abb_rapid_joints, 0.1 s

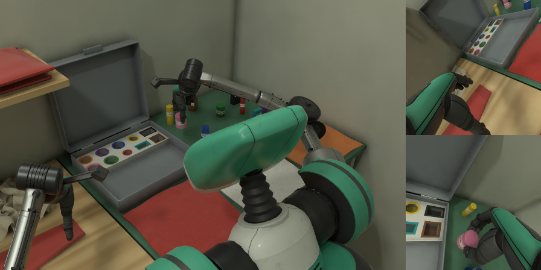R joints 126 39 -75 85 -120 96 -115, 712 -208 101, 0 1 -100, 90 -43 -1, 29, tips 14 21 124, 24 65 125, 6 65 125, -10 41 57, -22 41 52. L joints 109 85 -45 125 100 -85 19, 490 273 131, -1 0 -100, -92 40 1, 96, tips 15 12 123, 21 -106 124, 4 -106 125, -13 -107 122, -28 -104 102. Torso joints 28. Base. Camera -194 457 789, 63 -53 -56, -64 -77 0
T_ROB_R: MoveAbsJ [125.5,39.4,-74.9,85.1,-120.4,96.1,-115.3], vmax, fine, tool0;
T_ROB_R: g_MoveTo 28.9;
T_ROB_R: Set_thumb [14.5,21.0,124.2];
T_ROB_R: Set_index [23.8,65.0,125.5];
T_ROB_R: Set_middle [5.8,64.9,125.0];
T_ROB_R: Set_ring [-10.2,40.9,56.9];
T_ROB_R: Set_little [-21.7,40.8,51.6];
T_ROB_L: MoveAbsJ [109.3,85.2,-44.5,125.4,99.8,-85.4,19.4], vmax, fine, tool0;
T_ROB_L: g_MoveTo 96.0;
T_ROB_L: Set_thumb [15.1,12.0,123.1];
T_ROB_L: Set_index [21.1,-105.7,124.2];
T_ROB_L: Set_middle [4.0,-106.2,125.3];
T_ROB_L: Set_ring [-12.5,-106.9,121.5];
T_ROB_L: Set_little [-28.1,-104.4,102.2];
Set_torso [27.7];
Set_base [0.0,0.0,0.0];

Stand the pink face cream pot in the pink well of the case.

T_ROB_R: MoveAbsJ [126.1,32.6,-75.1,80.5,-119.9,95.0,-117.0], vmax, fine, tool0;
T_ROB_R: g_MoveTo 14.3;
T_ROB_R: Set_thumb [16.4,34.9,121.2];
T_ROB_R: Set_index [22.7,57.0,123.4];
T_ROB_R: Set_middle [5.8,58.9,123.0];
T_ROB_R: Set_ring [-10.2,42.9,55.9];
T_ROB_R: Set_little [-21.5,41.5,50.9];
Set_base [0.1,0.0,0.0];
